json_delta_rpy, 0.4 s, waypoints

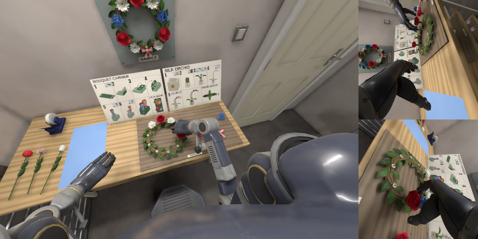R 425 -125 94, 34 -16 -93, 42 91 0, 78, tips 15 0 125, 24 93 125, 7 94 125, -10 40 66, -21 39 59. L 324 291 135, 64 24 -73, -44 89 -9, 96, tips 15 12 123, 21 -106 124, 4 -106 125, -13 -107 122, -28 -104 102. Base. Head -15 55. Camera 101 -18 709, 55 -15 -82, -26 -97 0

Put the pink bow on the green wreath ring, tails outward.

{"right": {"position": {"x": -7.6, "y": -72.7, "z": 26.1}, "rotation": {"roll": 0.1, "pitch": 0.4, "yaw": 6.4}, "thumb": {"thumb_x": 0.3, "thumb_y": 0.0, "thumb_z": 0.4}, "index": {"index_x": -0.1, "index_y": 0.7, "index_z": -0.4}, "middle": {"middle_x": 0.0, "middle_y": 0.2, "middle_z": 0.0}, "ring": {"ring_x": 0.0, "ring_y": -0.1, "ring_z": 0.0}, "little": {"little_x": 0.3, "little_y": 0.1, "little_z": -0.5}}, "left": {"position": {"x": 0.0, "y": 0.1, "z": 0.0}}, "base": {"forward": 0.1, "left": 0.1, "turn_left": 0.0}}
